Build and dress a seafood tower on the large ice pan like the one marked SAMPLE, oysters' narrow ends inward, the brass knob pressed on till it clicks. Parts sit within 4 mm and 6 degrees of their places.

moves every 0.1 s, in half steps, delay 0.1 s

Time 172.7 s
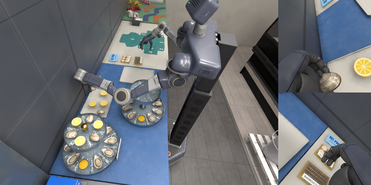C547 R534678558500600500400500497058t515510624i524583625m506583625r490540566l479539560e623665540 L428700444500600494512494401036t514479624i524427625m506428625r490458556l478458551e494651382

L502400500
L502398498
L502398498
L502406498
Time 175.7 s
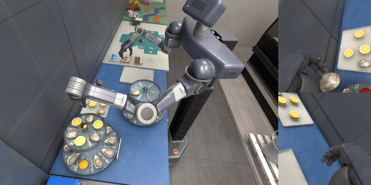C547 R490678522500600500410500457058t515510624i524583625m506583625r490540566l479539560e579665542 L439657375503600495551494414036t514479624i524427625m506428625r490458556l478458551e519631341

E489500
E464500
Lt502489498i500505500r500499500 E434500
E414500
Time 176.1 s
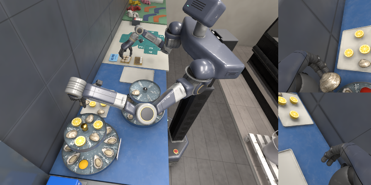C547 R489678522500600500410500457058t515510624i524583625m506583625r490540566l479539560e579665542 L439657375503600495551494414036t514479624i524427625m506428625r490458556l478458551e519631341

E414500
E436500
hold
hold
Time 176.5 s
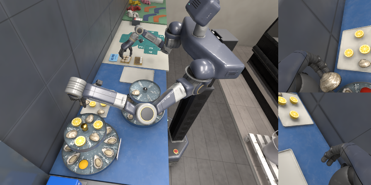C547 R489678522500600500410500457058t515510624i524583625m506583625r490540566l479539560e579665542 L439657375503600495551494414036t515479624i524427626m506428625r490457556l478458551e519630341

hold
hold
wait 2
L504498500
L514496503500502500500
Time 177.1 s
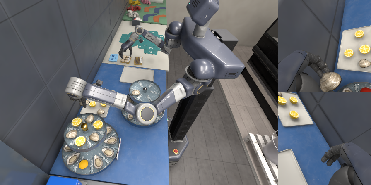C547 R489678522500600500410500457058t515510624i524583625m506583625r490540566l479539560e579665542 L439657375503600495551494414036t515479624i524427626m506428625r490457556l478458551e519631341

L526496506500506500500
L549492513502512502500
L569490522502518502500t500490498
L588488527502522500500
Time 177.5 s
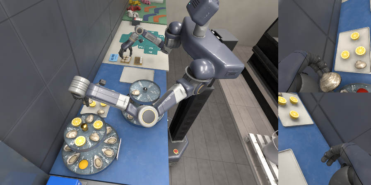C547 R489678522500600500410500457058t515510624i524583625m506583625r490540566l479539560e579665542 L444656377502600495546495412036t515479624i524427626m506428625r490457556l478458551e522634338

L598486530502526500500e530528474
L600488532502526500500e531526476
L602490534502526498500e531530482
L602492534504526498500e527530488
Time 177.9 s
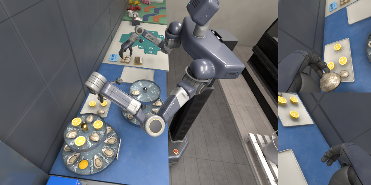C547 R490678522500600500410500457058t515510624i524583625m506583625r490540566l479539560e578665542 L462654382500600496532496405036t515478624i524427626m506428625r490457556l478458551e529641332

L602494532504528500500e527526488
L602498532502528500500e529510478
L602502534502526498500e527510480
L602502534502526498500e527506480
